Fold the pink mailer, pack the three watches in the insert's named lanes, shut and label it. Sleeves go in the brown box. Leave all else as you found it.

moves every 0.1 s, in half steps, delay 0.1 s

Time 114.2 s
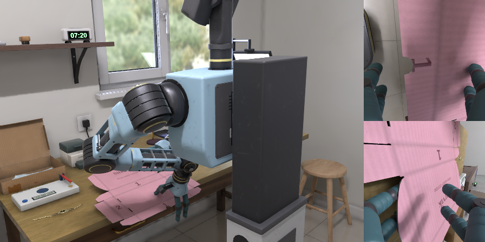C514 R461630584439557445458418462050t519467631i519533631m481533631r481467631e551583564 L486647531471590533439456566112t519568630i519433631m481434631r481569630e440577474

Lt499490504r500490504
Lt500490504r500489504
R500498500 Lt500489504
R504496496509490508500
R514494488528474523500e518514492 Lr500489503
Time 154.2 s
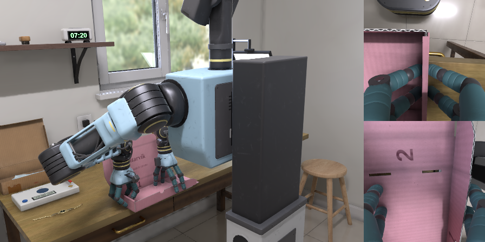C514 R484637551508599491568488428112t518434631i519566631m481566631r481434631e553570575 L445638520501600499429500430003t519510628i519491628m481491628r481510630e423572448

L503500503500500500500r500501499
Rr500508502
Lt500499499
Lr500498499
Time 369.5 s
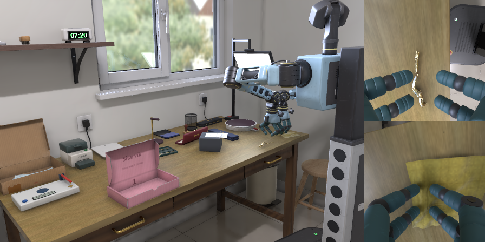C514 R648639733500600500551500414011t519487631i519514631m481514631r481486631e722571717 L619631683500600500557500418026t519521609i519479609m481479609r481521609e562544644

Rt500504500i500496500r500504500
Rt500504500i500496500m500495500r500504500
R500502498t500504500i500496500m500496500r500504500
Ri500496500m500496500r500504500
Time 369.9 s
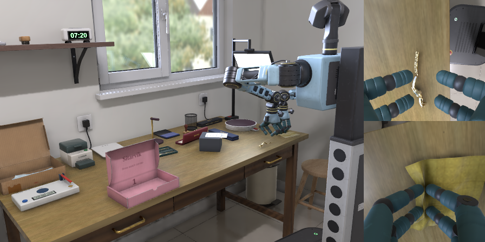C514 R648639733500600500551500414001t519492630i519509631m481509631r481491630e722571717 L619631683500600500557500418026t519521609i519479609m481479609r481521609e562544644

R500504498t500504500i500496500m500496500r500504500
Ri500495500m500495500r500504500
Rt500501500i500499500m500494500r500505500
R502504498t500500499m500493499r500506499
Rt500503499i500496498m500496498r500504498
Rt500509496i500486494m500486493r500513494
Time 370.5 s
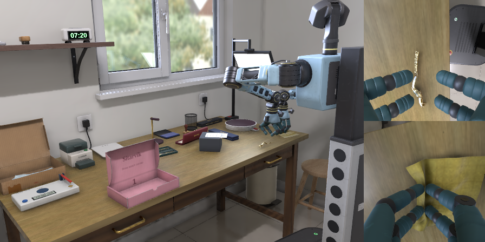C514 R648639733500600500551500414000t519493632i519509632m481508633r481492632e722571718 L619631683500600500557500418026t519521609i519479609m481479609r481521609e562544644

R500504498t500515493i500478488m500478487r500522488
Rt500517491i500474485m500474484r500526485
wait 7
R502504498
hold
hold
R502494496
R503488492
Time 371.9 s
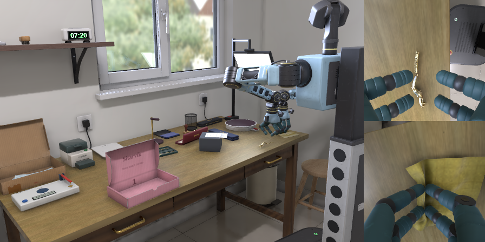C514 R648639733500600500551500414000t519493631i519509632m481507632r481492632e722571718 L619631683500600500557500418026t519521609i519479609m481479609r481521609e562544644

R505480490502500500500
R507472487504500500500
R510470483508500503500
R512472479512500505500
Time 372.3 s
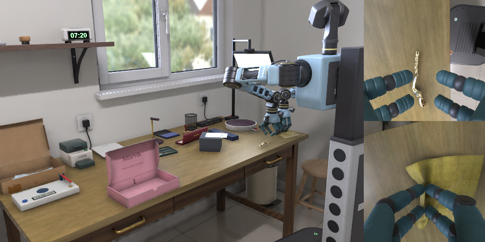C514 R649636732499600501551501414000t519493631i519509632m481507632r481492632e724570718 L619631683500600500557500418026t519521609i519479609m481479609r481521609e562544644

R512476475513500507500
R515480471515500509500
R517486469517500510500
R517492467517500510500
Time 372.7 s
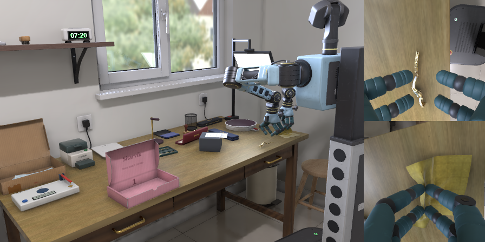C514 R651632729495599509550510414000t519493631i519509632m481507632r481492632e729569717 L619631683500600500557500418026t519521609i519479609m481479609r481521609e562544644

R519500468515500509500
R519506468515500509500
R517514469515500509500
R515518469515500509500
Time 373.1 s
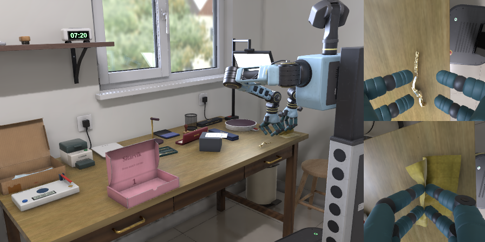C514 R654632723489598519549522416000t519493631i519509632m481507632r481492632e736569715 L619631683500600500557500418026t519521609i519479609m481479609r481521609e562544644

R514520473515500509500
R512520477517500510500
R510518483517500510500
R507514487515500507500
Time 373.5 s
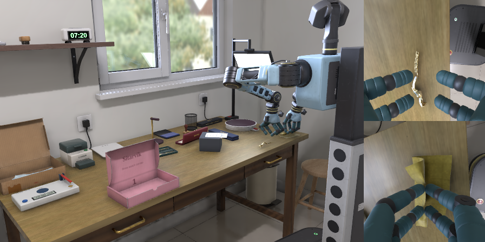C514 R656635720485595527548531418000t519493631i519509632m481507632r481492632e739570713 L619631683500600500557500418026t519521609i519479609m481479609r481521609e562544644

R503510490512500505500
hold
hold
hold
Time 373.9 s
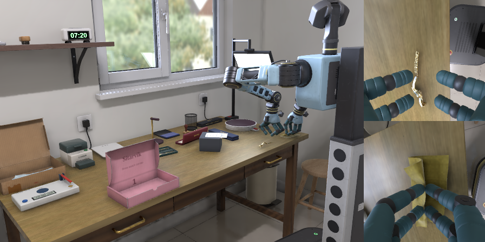C514 R657637719482593533547537420000t519493631i519509632m481507632r481492632e741571711 L619631683500600500557500418026t519521609i519479609m481479609r481521609e562544644

hold
Rm500475485r500525485
Rt500511494i500482490m500482490r500518490
Rt500500498i500496496m500497496r500504496
Rt500492500i500506499m500508499r500493499
Rt500491501i500508500m500509500r500492500
Rt500491501i500509501m500510501r500490501
Rt500496500i500505501m500505500r500495500
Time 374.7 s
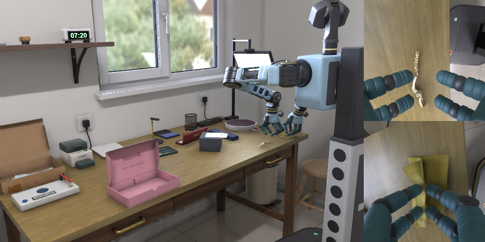C514 R657637719482593533547537420008t519487631i519512630m481512631r481488631e741571711 L619631683500600500557500418026t519521609i519479609m481479609r481521609e562544644

Rt500499500m500502500r500498500
hold
hold
hold
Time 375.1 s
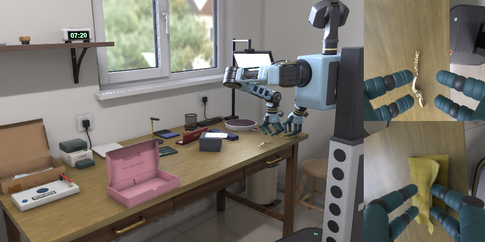C514 R657637719482593533547537420017t519484631i519516631m481517631r481483631e741571711 L619631683500600500557500418026t519521609i519479609m481479609r481521609e562544644

R505500492
R507500487r500501500
R512500481
R512500479
R512500479
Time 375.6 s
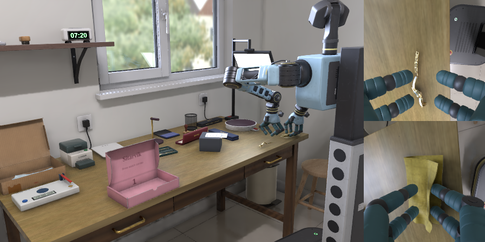C514 R658637717482593533547537420017t519484631i519516631m481517631r481484631e742571711 L619631683500600500557500418026t519521609i519479609m481479609r481521609e562544644

R512502479
R512502479
R512500477
R512492477498500500500
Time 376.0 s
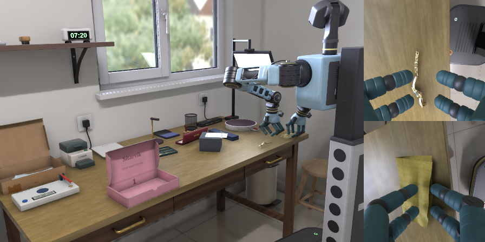C514 R660637714482593533547537420017t519484631i519516631m481517631r481484631e744571710 L619631683500600500557500418026t519521609i519479609m481479609r481521609e562544644

R512480477494500497500
R514468481492500495500
R517458488490500495500
R518452496490500495500
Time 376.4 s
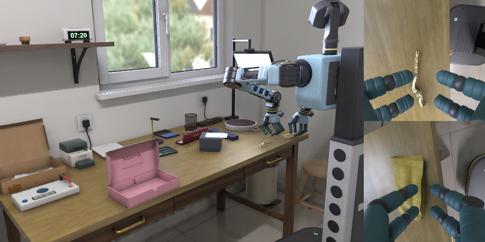C514 R662634711483594530548534419017t519484631i519516631m481517631r481484631e745570710 L619631683500600500557500418026t519521609i519479609m481479609r481521609e562544644

R520450502490500495500
R519450508490500495500
R519450512493500493500
R517452512491500493500
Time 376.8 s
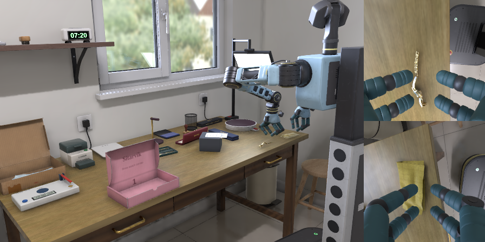C514 R665626711485596525548529417017t519484631i519516631m481517631r481484631e748566711 L619631683500600500557500418026t519521609i519479609m481479609r481521609e562544644

R515456511493500493500
R511464507490500495500
R509470507492500495500
hold
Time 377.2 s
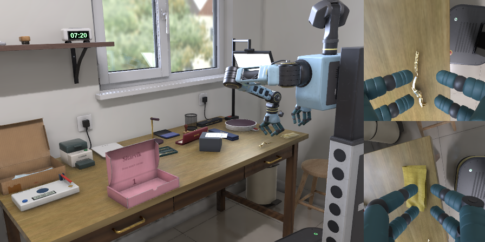C514 R668620713489597520549523416017t519484631i519516631m481517631r481484631e749561711 L619631683500600500557500418026t519521609i519479609m481479609r481521609e562544644

R502490500496500498500
hold
R500498498
hold
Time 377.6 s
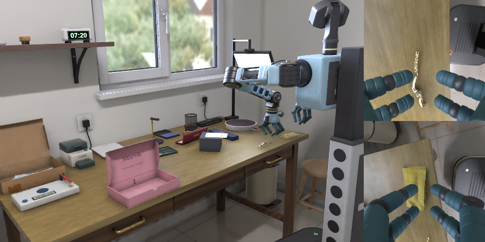C514 R668618714490598518549521416017t519484631i519516631m481517631r481484631e750560712 L619631683500600500557500418026t519521609i519479609m481479609r481521609e562544644

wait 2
R489472509 L496508502487504493500t500496500i500503500m500503500r500497500
R478442520500504502500e480484518 L491518505473508486500t500499500i500503499m500503499r500497499
R467408533493518505500 L489528509464512481500t500497500i500503500m500503500r500497500
R460390541487536511500 L487534511460512478500i500503499m500503499r500498499
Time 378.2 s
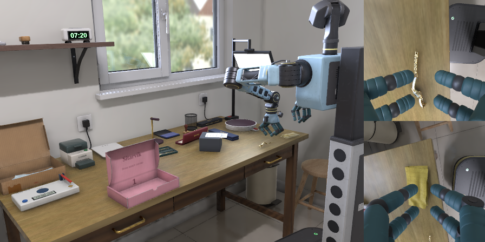C514 R666613716489598518548521415017t519484631i519516631m481517631r481484631e747558714 L618633683504599491555490417021t519519609i519481609m481481609r481519609e563547645

R458380542482548516500 L489536509462512478500t500500501i500500501m500500501r500500501
R458378542480554520500 L493536505466510481500t500499499i500502499m500502499r500497499
R462386539480556520500 L498530502477508486500t500500501i500500501m500500501r500500501
R467400533480554518500 L500522500487504493500t500499500
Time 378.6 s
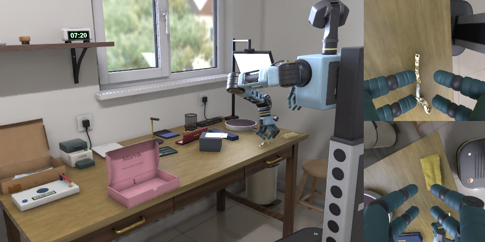C514 R660594723485598512523515404017t519484631i519516631m481517631r481484631e742555718 L617639685514594469547466419019t519518609i519483608m481483608r481517608e567554648

R478432522487538513500 L500512498
R487462511
R494486501498508504500 L500502498
R498494498
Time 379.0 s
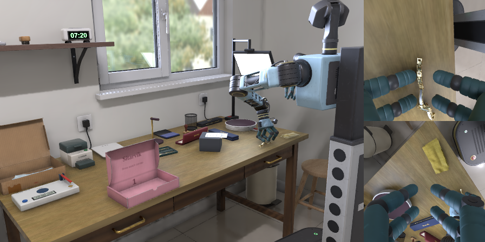C514 R656584727480598508503509400017t519484631i519516631m481517631r481484631e740553720 L617641685515592465545462419018t519517609i519483609m481483609r481517609e569555648

hold
hold
L498502498
L498504498
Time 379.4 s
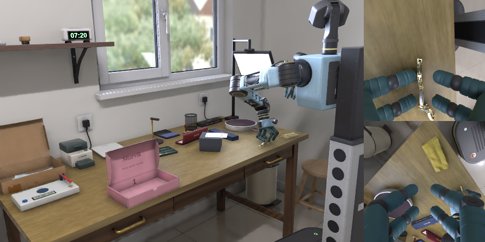C514 R656583727480598508502509400017t519484631i519516631m481517631r481484631e740553720 L617641685515593465546462419018t519517609i519483609m481483609r481518609e569555648

hold
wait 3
L500500498
L500504498
L500508498
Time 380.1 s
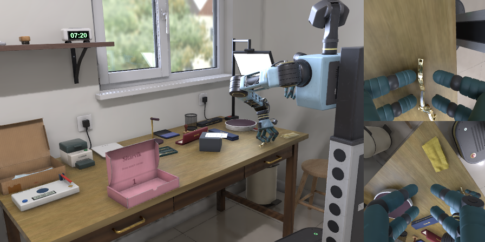C514 R656583727480598508502509400017t519484631i519516631m481517631r481484631e740553720 L617642685515593465546462419018t519517609i519483609m481483609r481518609e569556648

L500510498
L500512498
L500512498
L500498498
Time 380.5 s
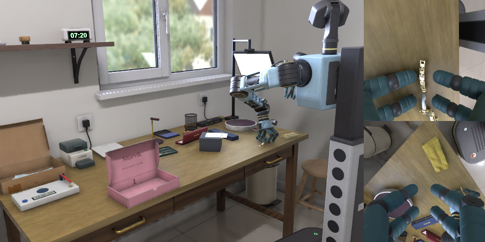C514 R656583727480598508502509400017t519484631i519516631m481517631r481484631e740553720 L617643685515593466546462419017t519517609i519484608m481483609r481518609e569557649

L500496496i500497502
Lm500498501
Li500497502m500499500
hold
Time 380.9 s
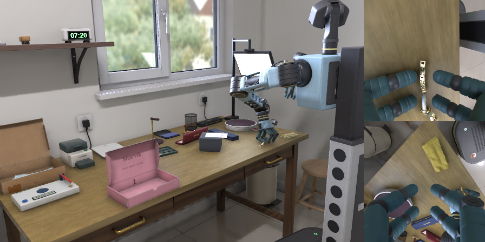C514 R656583727480598508502509400017t519484631i519516631m481517631r481484631e740553720 L617643685515593466546462419018t519517609i519483609m481482609r481518609e569556648

hold
Li500499501m500501500r500499500
Lt500498499i500503499m500503498r500497498
Lt500496498i500505497m500506497r500494497
Lt500496498i500506497m500506497r500494497
Lm500505498r500495498
Lt500497499i500504499r500496499
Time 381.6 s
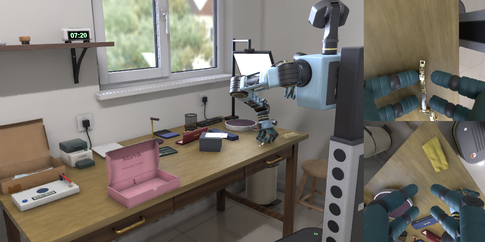C514 R656583727480598508502509400017t519484631i519516631m481517631r481484631e740553720 L617643685515593465546462419011t519514607i519487607m481487607r481513607e569557648

Lt500501502i500499502m500499502r500501502
L500500498t500499501i500501501m500501501r500499501
Lt500501501i500499502m500499502r500501502
L500502498t500498500i500502500m500502500r500498500
Lt500496501i500503502m500503502r500496502
L498502498i500504501r500496501
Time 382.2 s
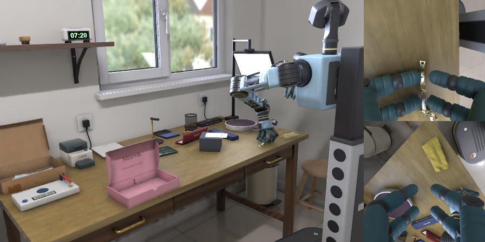C514 R656583727480598508502509400017t519484631i519516631m481517631r481484631e740553720 L617643685515593465546462419008t519513608i519489608m481489608r481511608e569557649

Lt500496500i500504501m500504501r500496501
Lt500495500i500504500m500505500r500496500
Lt500497500i500502500m500502500r500500501
Lt500500499i500501498m500501498r500498498
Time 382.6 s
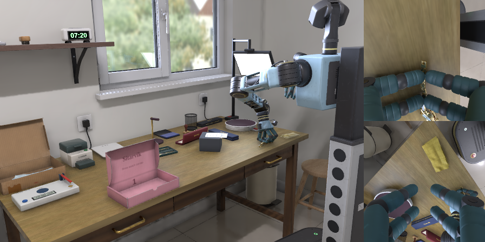C514 R656583727480598508502509400017t519484631i519516631m481517631r481484631e740553720 L617644685515593465546462419000t519508609i519493609m481493609r481507609e570557648

Li500501499m500501498
Lt500499498i500503497m500503497r500496497
Lm500504497r500496497
Lt500497498i500504497m500505496r500495497
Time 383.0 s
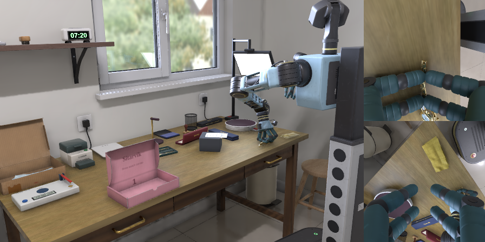C514 R656583727480598508502509400017t519484631i519516631m481517631r481484631e740553720 L617644685515593465546462419000t519508608i519494608m481492609r481506608e569557648

hold
Lt500498499i500504498
hold
Re502490498 L500496498t500499500i500502499m500504498r500497498e504492500
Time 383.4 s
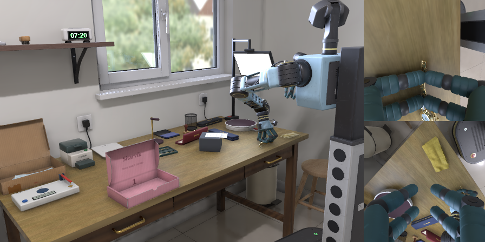C514 R656583727480598508502509400017t519484631i519516631m481517631r481484631e740553720 L617644685515593465546462419000t519507608i519494607m481492609r481506608e569557648

L500488498t500500501i500501500m500502499r500498499
L500482498
L500478498i500500499
L498470496504500502500t500500499i500500499
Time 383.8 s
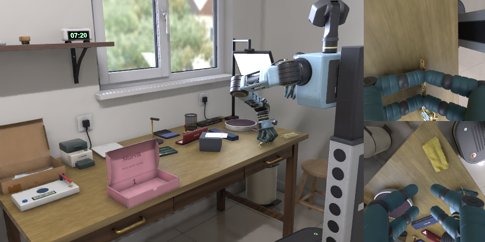C514 R656583727480598508502509400017t519484631i519516631m481517631r481484631e740552719 L617642685515593465546462419000t519507609i519494608m481492609r481506608e570555649

L497462494510500505500t500499499i500502499m500503498r500498499
L493450491516500505500i500502499
L489438491519500508500
L489430491519500508500
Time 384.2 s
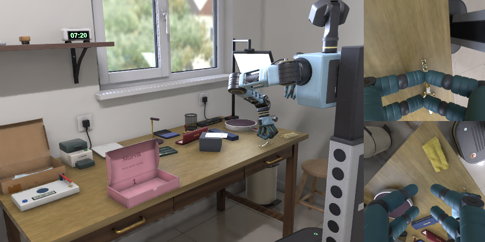C514 R656583727480598508502509400017t519484631i519516631m481517631r481484631e740552719 L616637685513594469546467418000t519507608i519494608m481493609r481506608e566551647

L489424491519500510500
L489424489519500510500
L487422489521500510500
L487424489521500508500
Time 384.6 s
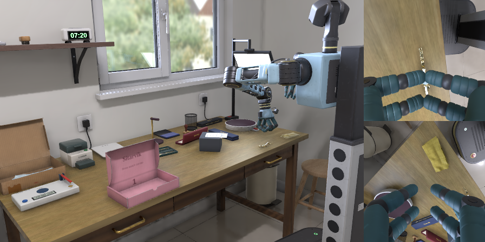C514 R656583727480598508502509400017t519484631i519516631m481517631r481484631e740552719 L614624684508598482548481414000t519507608i519494608m481493609r481506608e559541642

L487428489519500508500
L489436491519500508500
L491446491519500510500
L495460493517500508500
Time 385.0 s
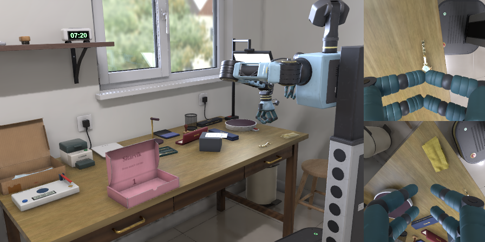C514 R656583727480598508502509400017t519484631i519516631m481517631r481484631e740552719 L612613683504600493549492413000t519507608i519494608m481493609r481506608e556535638

hold
hold
hold
L500498498
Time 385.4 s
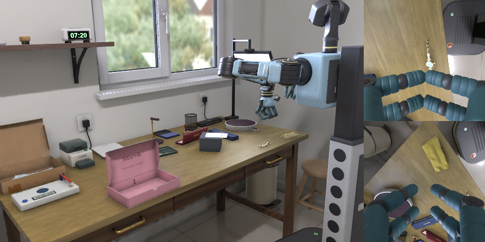C514 R656583727480598508502509400017t519484631i519516631m481517631r481484631e740552719 L611608682500600500549500413000t519507608i519494608m481493609r481506608e554532636

Lm500502498r500499499
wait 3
L504518496500496504500m500501499
L508540497497492506500t500501500i500498500m500498500r500502500e518512526
L514562497497490506500t500507501i500492501m500492501r500508501
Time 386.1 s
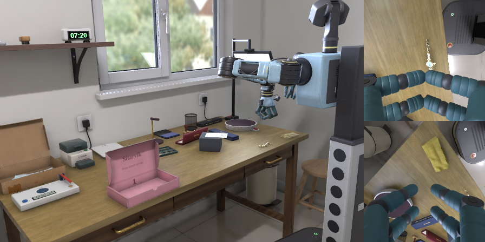C514 R656583727480598508502509400017t519484631i519516631m481517631r481484631e740552719 L612609682500600500549500413000t519507608i519494608m481493609r481506608e555532636

L516574499497490506500t500511501i500488501m500488501r500513501
L518582498497490506500t500510500i500489500
L518584498497490506500t500506500i500493500m500494500
L516586497497490506500
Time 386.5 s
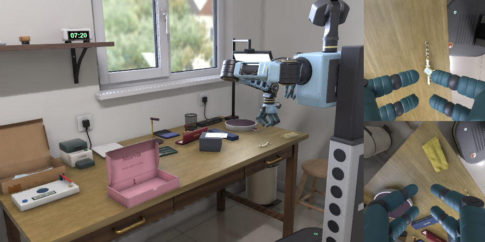C514 R656583727480598508502509400017t519484631i519516631m481517631r481484631e740551719 L614620682496600498554500416016t519517609i519485609m481483610r481516609e559537641

L514586499497490506500
L508580499498492504500i500499500
L504572498
L502556496
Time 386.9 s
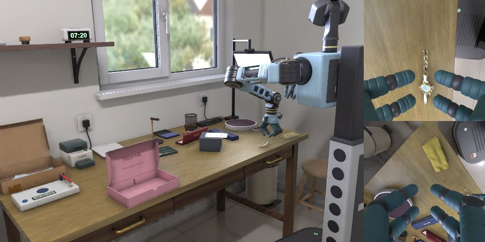C514 R656583727480598508502509400017t519484631i519516631m481517631r481484631e740551719 L616634682493600495559500419021t519519609i519481609m481481609r481519609e564545646

L500540496
L500522498
hold
hold
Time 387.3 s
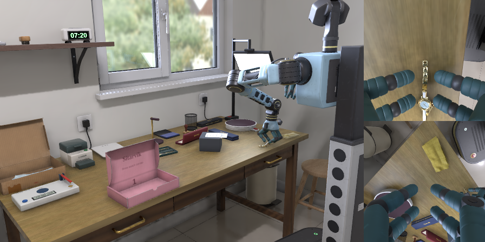C514 R656583727480598508502509400017t519484631i519516631m481517631r481484631e740551719 L616642682493600495559500419022t519519609i519481609m481481609r481519609e566549647

hold
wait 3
L498498496
hold
hold
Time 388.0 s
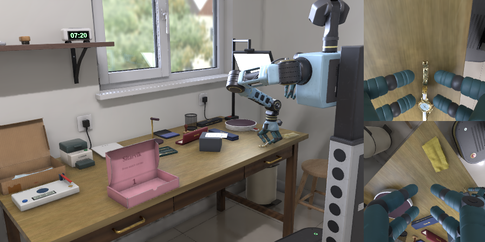C514 R656583727480598508502509400017t519484631i519516631m481517631r481484631e740551719 L616642682493600495559500419022t519519609i519481609m481481609r481519609e566549647

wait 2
L500502498
L500504498
L500504498
hold
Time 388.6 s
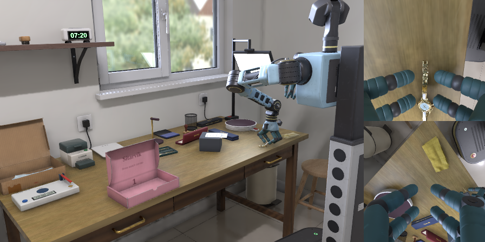C514 R656583727480598508502509400017t519484631i519516631m481517631r481484631e740551719 L616643682493600495559500419022t519519609i519481609m481481609r481519609e566550647

hold
hold
L500502498
L500506498
L500508498
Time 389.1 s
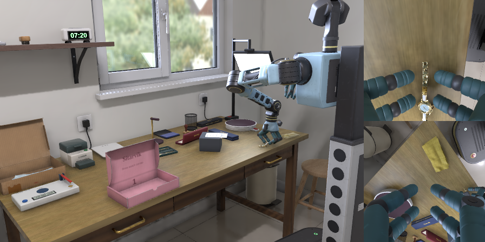C514 R656583727480598508502509400017t519484631i519516631m481517631r481484631e740551719 L616643682493600495559500419022t519519609i519481609m481481609r481519609e566550647

L500510498
L500512498
L500512498
L500498498
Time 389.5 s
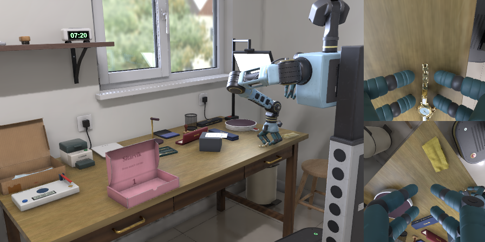C514 R656583727480598508502509400017t519484631i519516631m481517631r481484631e740551719 L616644682493600495559500419021t519518608i519481608m481481609r481519609e566551647

hold
hold
Lt500501501i500500501
hold
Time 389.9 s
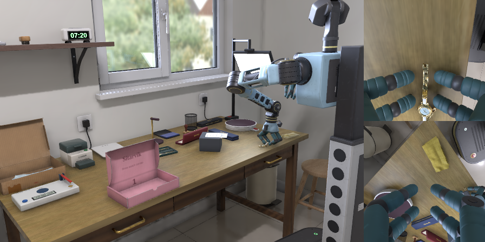C514 R656583727480598508502509400017t519484631i519516631m481517631r481484631e740551719 L616644682494600495559500419022t519519609i519481609m481481609r481519609e566550647

hold
Lt500495500i500505500m500505500r500495500
L498500498
L498502498t500495500i500505500m500505500r500495500
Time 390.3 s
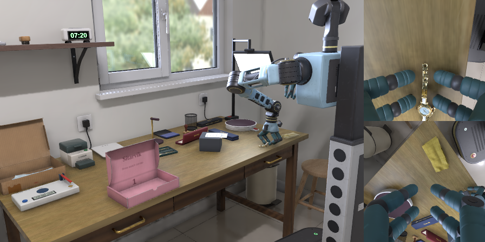C514 R656583727480598508502509400017t519484631i519516631m481517631r481484631e740551719 L616644682493600495559500419018t519517609i519483609m481483609r481517609e566550647

Lt500495500i500505500m500505500r500495500
Lt500495500i500505500m500505500r500495500
L500502498t500495500i500505500m500505500r500495500
Lt500495500i500505500m500505500r500495500
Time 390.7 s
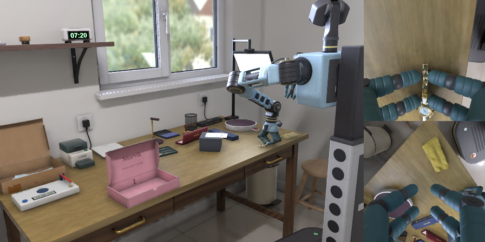C514 R656583727480598508502509400017t519484631i519516631m481517631r481484631e740551719 L616644682493600495559500419005t519510609i519489609m481489609r481512609e566550647

L500502498t500495501i500505501m500505500r500495500
Li500504500m500500499r500500499
Lt500501500i500500499m500502498r500498498
L498502498500498502500t500499498i500503497m500505496r500495496
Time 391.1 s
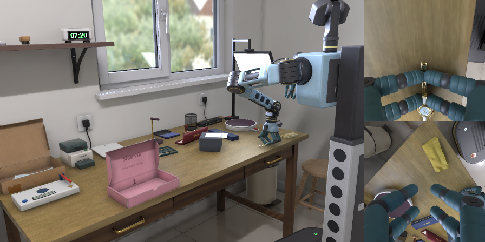C514 R656583727480598508502509400017t519484631i519516631m481517631r481484631e740551719 L616644682494600495559500419000t519506610i519492609m481490610r481510610e566550647

hold
hold
L500500498500500500500t500498499i500504498m500506496r500494496
hold
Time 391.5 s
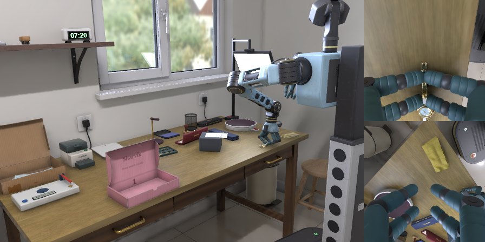C514 R656583727480598508502509400017t519484631i519516631m481517631r481484631e740551719 L616644682493600495560500420000t519506608i519493608m481491609r481509609e566551647

L500502498
hold
hold
hold
hold
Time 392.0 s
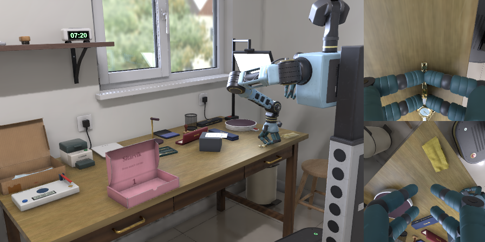C514 R656583727480598508502509400017t519484631i519516631m481517631r481484631e740551719 L616644682493600495560500420000t519506608i519493608m481491609r481509609e566551647

L500500498
hold
hold
L500492498
L500484498
